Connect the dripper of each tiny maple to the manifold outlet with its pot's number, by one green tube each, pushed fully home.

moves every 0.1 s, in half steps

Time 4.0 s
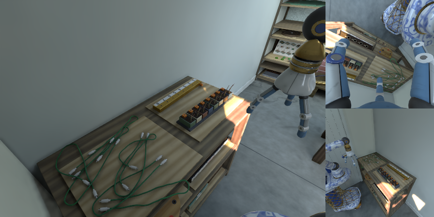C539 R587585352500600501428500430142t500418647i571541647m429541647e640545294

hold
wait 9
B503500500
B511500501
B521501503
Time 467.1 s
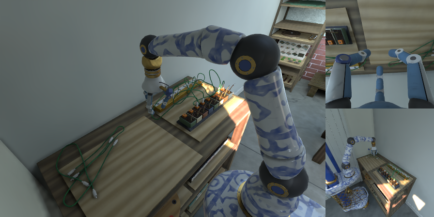C539 R489610396499600499402499480048t500467647i528516647m472517647e548537343

R399506491496440502500
R401516490496442504500
R403530492497442506500
R409550494497444506500
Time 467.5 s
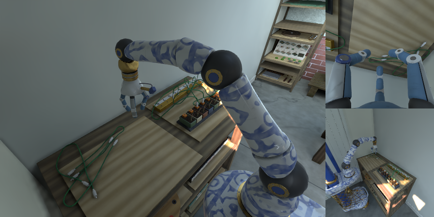C539 R466613393499600494423496436048t500467647i528516647m472517647e534549351

R415570493498450504500
R425588492498456504500
R433600494499460506500
R440606497499464506500
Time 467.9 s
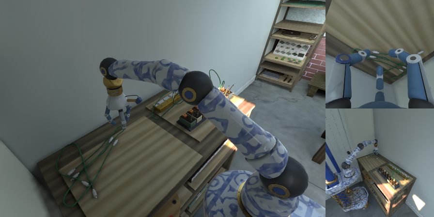C539 R451628392499600492446493416048t500467647i528516647m472517647e521565357

R441606495498466504500
R451598494498470504500
R459588493500474504500
R468564497500480504500
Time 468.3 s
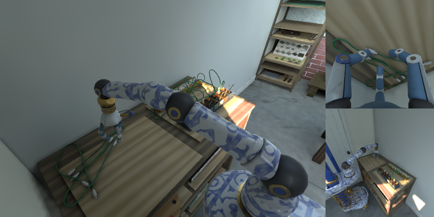C539 R439652391498599490470490405048t500467647i528516647m472517647e512584359

R472540500500488504500
R484520503500494502500
hold
hold
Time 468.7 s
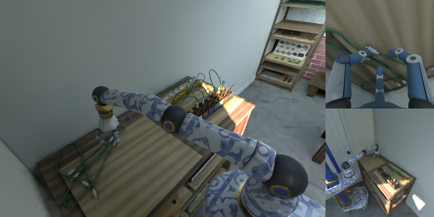C539 R436657391498599490476490404048t500467647i528516647m472517647e509595358

hold
Rt500492500i497498501m503498501
hold
Rt500492500
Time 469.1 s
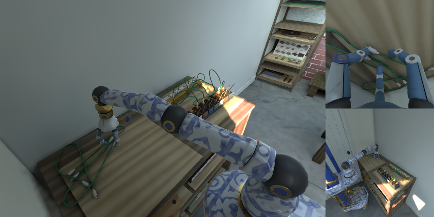C539 R435657391498599490476490404050t500462647i526515648m474515648e509595358

Rt500492500i497498501m503498501
Ri497498501m503498501
Ri496498500m503498500
Rt500498500i495497500m504497500
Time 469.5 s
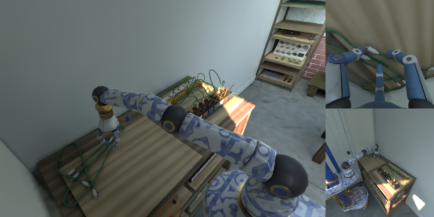C539 R435657391498599490476490404049t500454647i523513649m477513648e509595358

Ri495497499m505497499
Ri495497499m505497499
Ri495497499m505497499
Ri495497499m505497499
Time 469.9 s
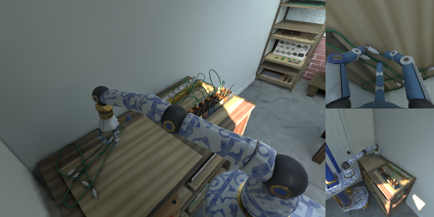C539 R435657391498599490476490404041t500453647i517510648m482510648e509595358

Rm505498499
hold
hold
hold
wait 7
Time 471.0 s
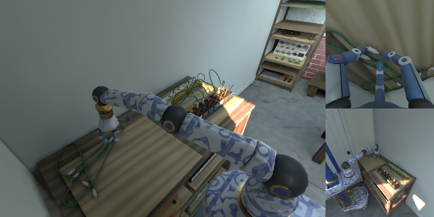C539 R435657391498599490476490404035t500453647i513508647m487508647e509595358

R498506496508506503500
R495514492514510505500
R497514490516512505500
R495516492514510505500
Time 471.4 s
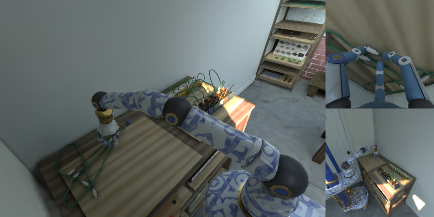C539 R434660389495600499469498405035t500453647i513508647m487508647e510584356

R498512496508506503500
R500508498
R500508500
R500506502
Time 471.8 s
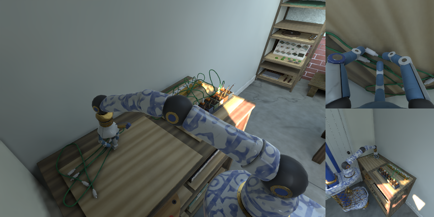C539 R434662389494600502468500405035t500453647i513508647m487508647e511582355

R500504504
R502504504
R502502504
R500502504
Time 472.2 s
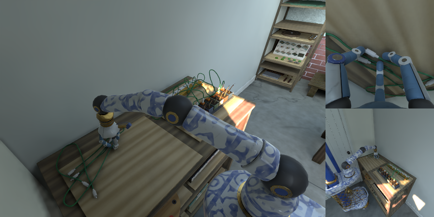C539 R434663390494600502468500405035t500453647i513508647m487508647e511582355

R500502502
hold
Rt500501500
hold
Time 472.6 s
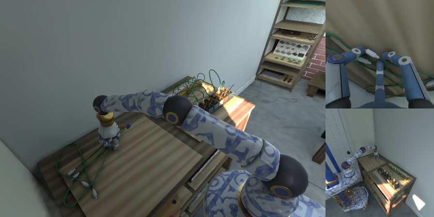C539 R435663390494600502468500405035t500453647i513508647m487508647e511583355

hold
R504502498502494500500
R505504494504486500500t500501499
R505502494502488500500
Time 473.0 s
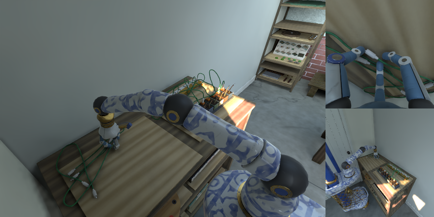C539 R435663390494600504474502404036t500453646i513508647m487508647e511581355

R502502496500494500500
R500502498500498500500t500503500
Rt500503501
Rt500504502
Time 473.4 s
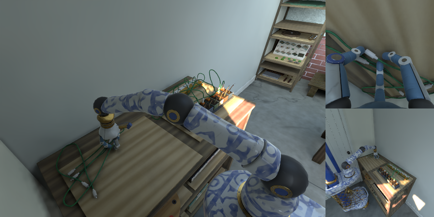C539 R435664389494600504475502403036t500453646i513508647m487508647e511580355

Rt500505502
hold
Rt500505500
R500502498t500505498i494496500m506496500
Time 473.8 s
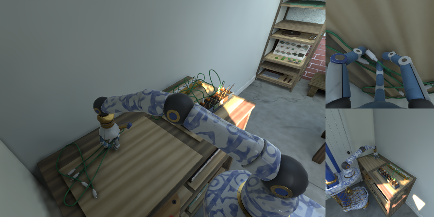C539 R435664389494600504475502403033t500456648i513507647m487508647e511580355

Rt500503497
Rt500499496i491495499
Rt500494497i490495498
Rt500492499i490496497
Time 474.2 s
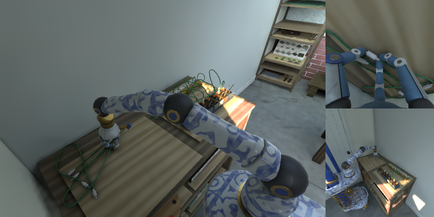C539 R435664389494600503475502403025t500455644i507503647m491504647e511580355

Rt500496502
Rt500500503i493498496
Rt500503502i496500495
Ri500502496
